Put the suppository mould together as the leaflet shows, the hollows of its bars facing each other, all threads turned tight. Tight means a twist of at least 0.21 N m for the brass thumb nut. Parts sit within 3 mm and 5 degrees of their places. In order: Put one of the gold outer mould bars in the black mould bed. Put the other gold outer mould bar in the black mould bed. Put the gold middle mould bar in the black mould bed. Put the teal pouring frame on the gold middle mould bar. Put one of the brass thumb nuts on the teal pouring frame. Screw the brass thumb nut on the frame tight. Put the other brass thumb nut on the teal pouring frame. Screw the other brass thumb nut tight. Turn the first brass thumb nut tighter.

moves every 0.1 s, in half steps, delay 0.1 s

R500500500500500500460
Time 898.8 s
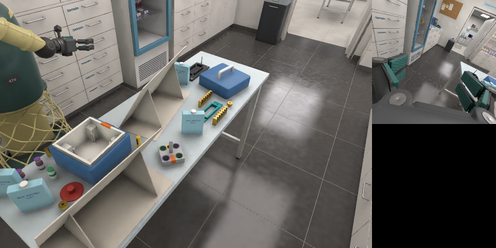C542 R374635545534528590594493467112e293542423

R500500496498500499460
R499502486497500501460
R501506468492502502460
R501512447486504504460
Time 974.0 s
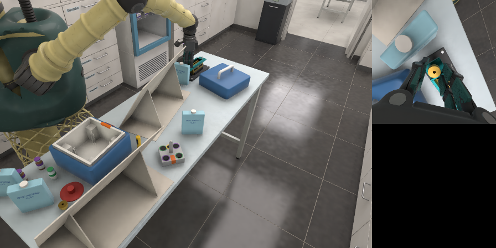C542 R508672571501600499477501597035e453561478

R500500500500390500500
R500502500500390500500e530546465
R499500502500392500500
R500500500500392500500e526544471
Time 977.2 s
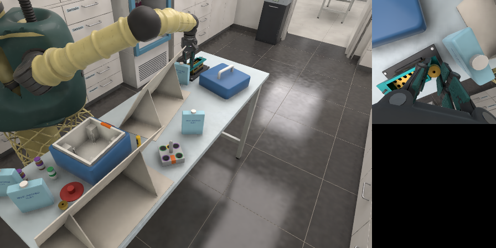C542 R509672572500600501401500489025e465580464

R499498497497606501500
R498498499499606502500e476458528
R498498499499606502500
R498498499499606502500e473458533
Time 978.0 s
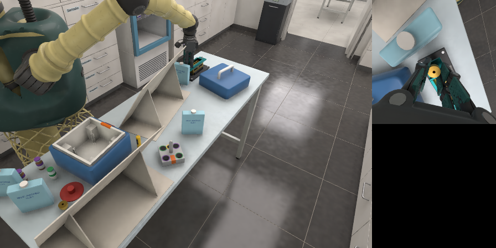C542 R509672572501600500489500599025e454562477

R497498501499606502500
R497498501499606502500e462464552
R497498501500604500500
R497498501500606500500e459468557
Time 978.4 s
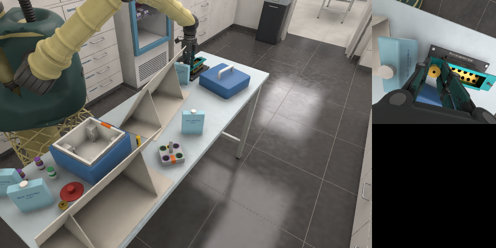C542 R509672571500600500563500578025e447554487

R499498502497606501500
R499498502497606501500e456476562
R499498502500598500500
R499496502500560500500
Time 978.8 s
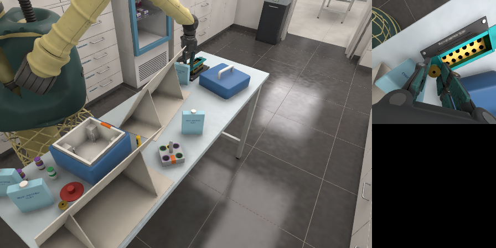C542 R509672571500600500599500510025e438548500

hold
R499496502500504500500
R499496502500500500500
R499496502500504500500
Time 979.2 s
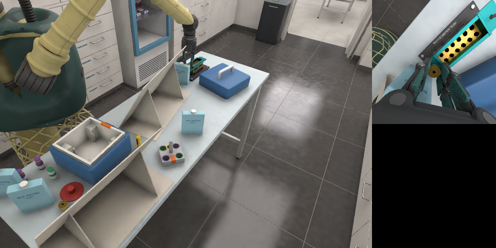C542 R509672571500600500600500492024e434547505

R499496502500528500500
R499498502500554500500e479494532
R498498503500564500500
R498498503500562500500
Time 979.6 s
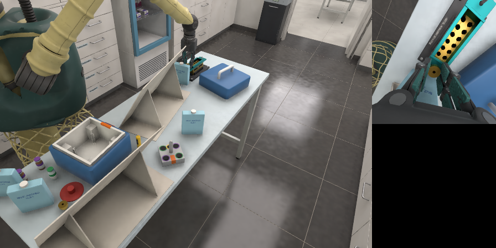C542 R509672571500600499594499466024e432546509

R498498503500540500500
hold
hold
R499496502500492500510
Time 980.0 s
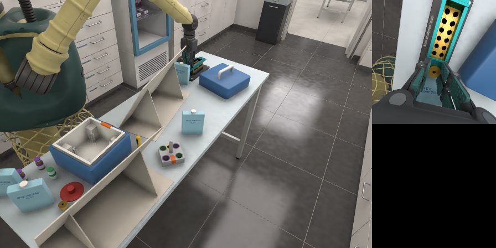C542 R509672571500600499583499444024e428545515

R499498502500478500500
R499498502500442500500e527506458
R500500500500408500500
R502500497500394500500e549516429
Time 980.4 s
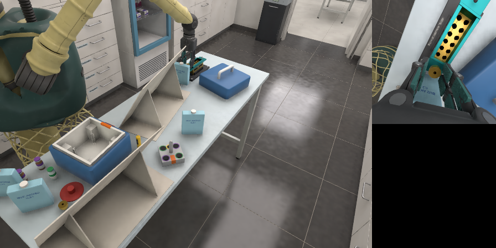C542 R508672572501600499596499472035e430546511

R499500497500394500500
R500500500500394500500e546524434
R499500502500392500500
R500500500500392500500e546532439
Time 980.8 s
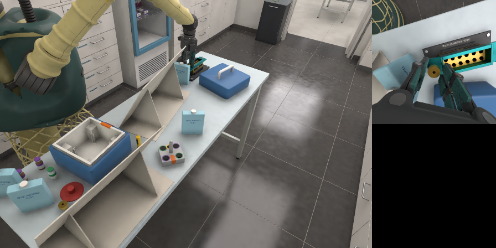C542 R508672572501600499587500550035e440549496

R500500500500394500500
R501500498500392500500e543538444
R500500500500392500500
R498500499500392500500e538542451
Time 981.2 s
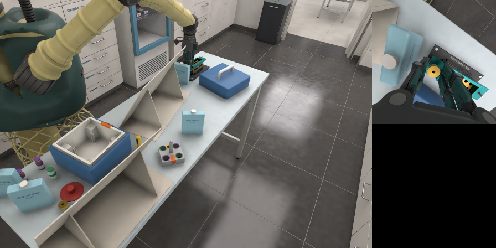C542 R509672571501600500523500597035e449557484

R498500499500394500500
R500500500500392500500e534546458
R500502500500394500500
R500502500500394500500e529544466
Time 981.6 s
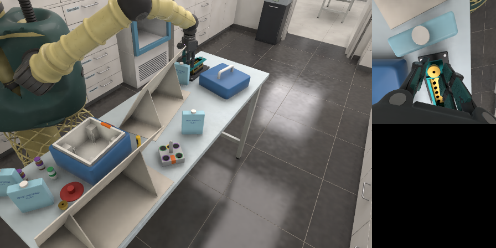C542 R508672571500600500445500583035e457566474

R499500502500394500500
R500500500500392500500e525544473
R500500500500392500500
R500500500500392500500e521542476
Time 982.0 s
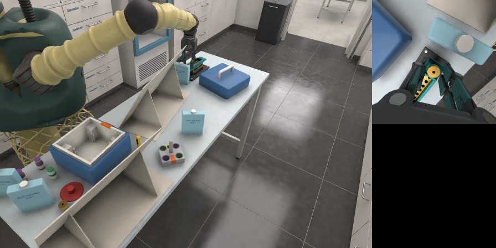C542 R509672571500600500402500518035e463575467

R500500500501392498500
R500502500500392500500e518540481
R497500501500392500500
R500500500500392500500e516538484
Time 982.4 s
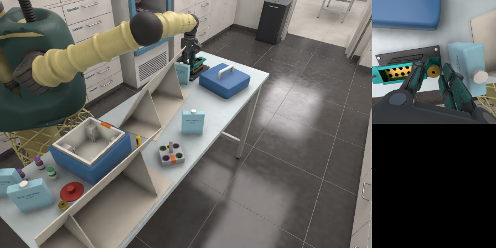C542 R508672571500600499419499441035e467583463

R500500500500392500500
R500502500500394500500e513536489
R499502502500394500500
R500500500500394500500e511532490
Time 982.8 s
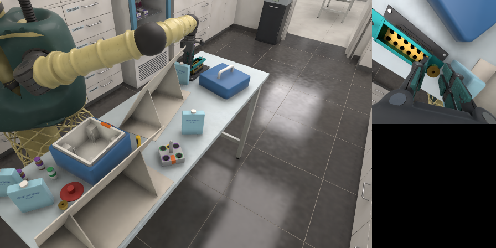C542 R509672572500600499487499401035e470591460

R498498499500400500500
R498500499500436500500
R499500502500478500500
R499500502500496500500
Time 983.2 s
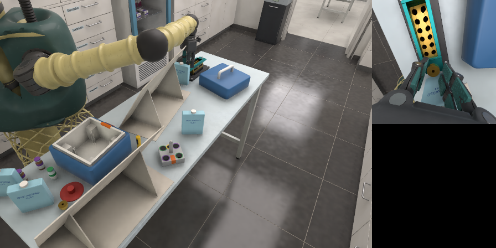C542 R508672571500600499544499410035e472596458

R500500500
R500500500500502500465
R500500500500508500500
R500500500500518500500e501502498
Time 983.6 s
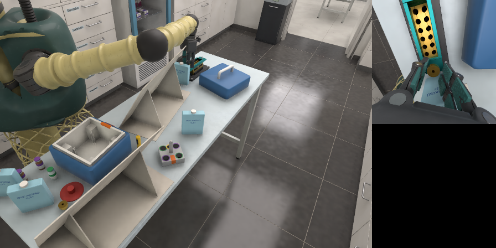C542 R508672571500600499544499410030e472596458

R501498498500550500500
R501498498500586500500e492478505
R501498498500604500500
R501498498500608500500e489470510
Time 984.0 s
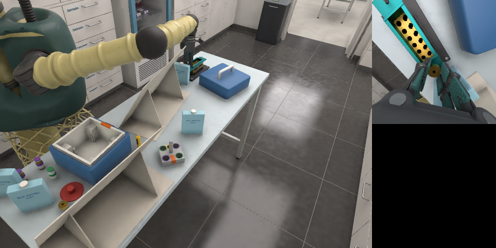C542 R508672572500600500499500400025e471594459

R501498498498606499500
R501498498498606499500e486466512
R499498497497606501500
R499498497497606501500e485464514
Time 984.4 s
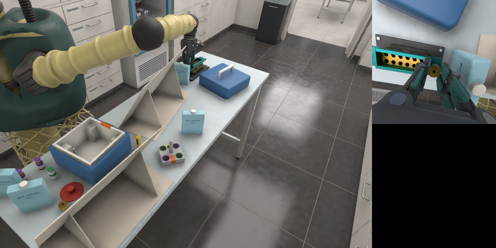C542 R508672572500600500428500431025e469587461

R499498497497606501500
R499498497499608502500e482460519
R499498497499606502500
R499498497497606501500e479460524
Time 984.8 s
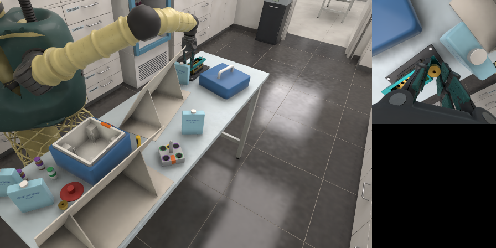C542 R509672572500600501400500503025e465579464

R499498497497606501500
R499498497497606501500e475458530
R498498499499608502500
R498498499499608502500e471456534
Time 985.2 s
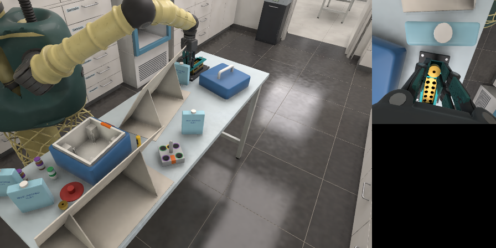C542 R509672572500600500432500573025e460571470

R498498499499608502500
R498498499499606502500e468458542
R497498501497606501500e467460543
R497498501497606501500
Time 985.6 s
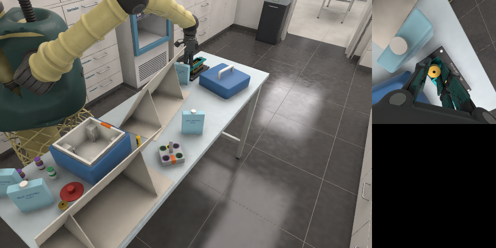C542 R509672571500600500505500600025e454562478

R497498501499606502500e459460553
R497498501498606499500e458464554
R497498501498606499500
R497498501499606502500
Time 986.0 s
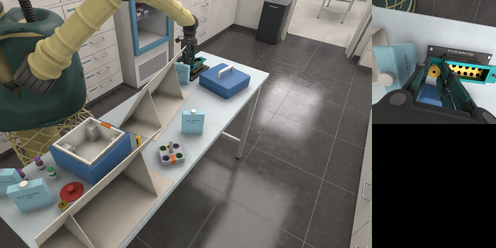C542 R509672571501600500575500566025e446554488

R498498503499604502500e459474562
R498498503499600502500
R498496503498564499500
R499496502498524499500
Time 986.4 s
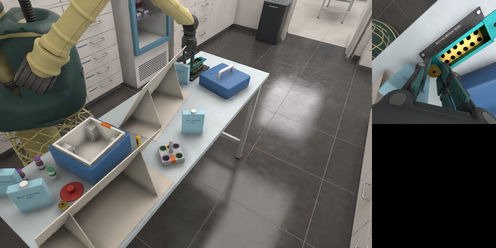C542 R509672571500600500600500498024e437548501

hold
hold
hold
R498496503500528500500e492498509
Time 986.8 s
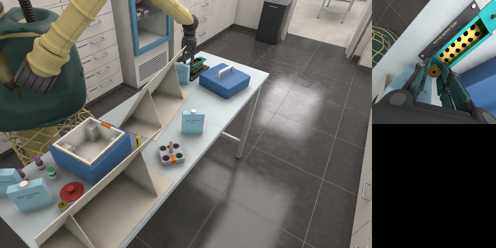C542 R509672571500600499600500493024e435547504

R498496503500556500500
R498498503500564500500
R498498503500560500500
R499498502500538500500
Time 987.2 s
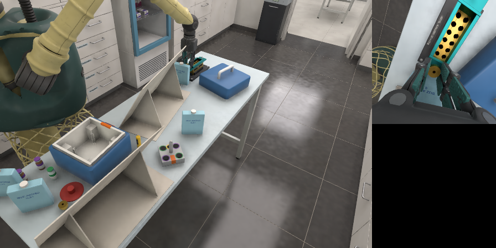C542 R509672571500600499590499456024e432546509

R499496502500514500500
hold
hold
R499496502500490500510
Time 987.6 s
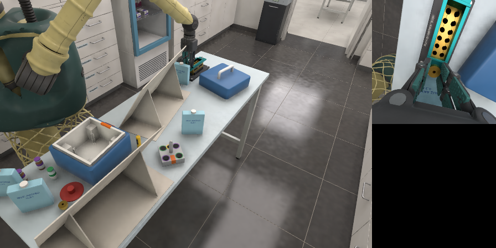C542 R509672571500600499584499445024e429546513

R499498502500476500500
R499498502500444500500e527504458
R500500500500410500500
R501500498500396500500
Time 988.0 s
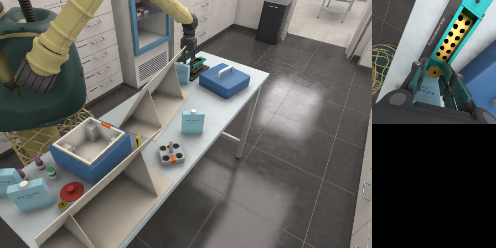C542 R508672572500600499596499473035e432546509

R500500500500392500500e546522430
R499500502500392500500
R501500498500392500500
R498500499500394500500e544534438
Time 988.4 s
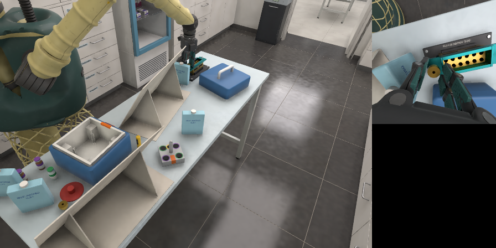C542 R509672572501600499586500552035e441550495

R497500501500392500500
R501502498500394500500
R501500498499394502500e540542449
R499500502500392500500
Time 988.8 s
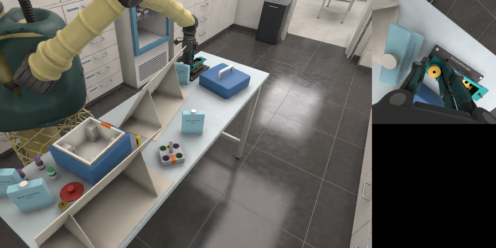C542 R509672571501600499521500598035e450557483

R500502500500392500500e535544456
R500500500500394500500
R500500500500394500500e530544465
R500500500500392500500
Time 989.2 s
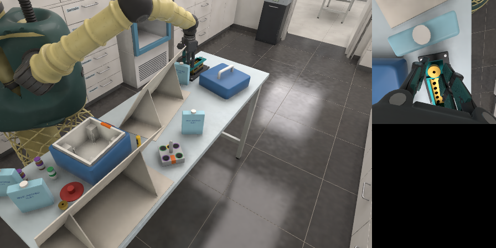C542 R509672572501600500444501583035e458567473

R498502499500390500500e527546470
R498500499500394500500
R500500500500392500500e523542477
R500500500500392500500
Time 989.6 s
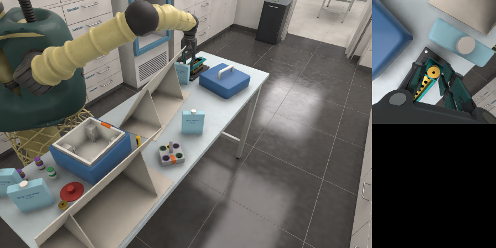C542 R508672571500600500401500516035e463576466

R500502500500392500500e520542482
R499500502500394500500
R500500500500394500500e516538484
R500500500500392500500
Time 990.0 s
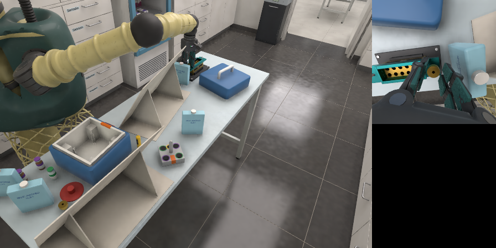C542 R508672572500600500421500439035e467584462

R500502500500392500500e514536488
R499500502500394500500
R498500499500396500500e512532488
R498500499500398500500
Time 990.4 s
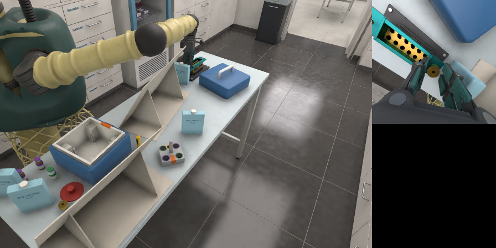C542 R509672572500600499489499401035e470592460

R500500500500400500500e510530492
R499500502500432500500
R500502500500472500500
hold
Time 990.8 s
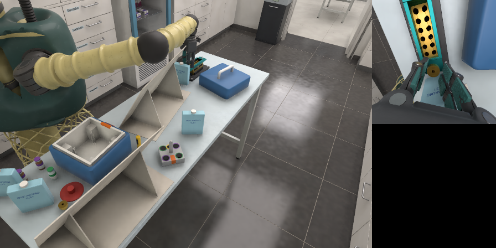C542 R509672571500600499547499412035e472598458

hold
R499498502500510500465
R499498502500522500500
R500498500500554500500e496488502
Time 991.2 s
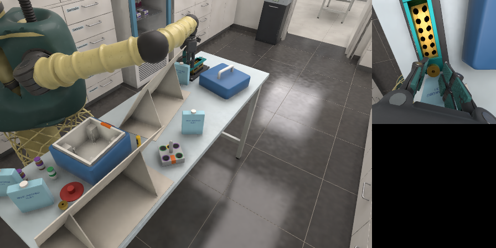C542 R508672572500600499543499410030e472597458

R501500498500588500500
R501500498500604500500e490472508
R501500498498608499500
R501500498498608499500e488468509
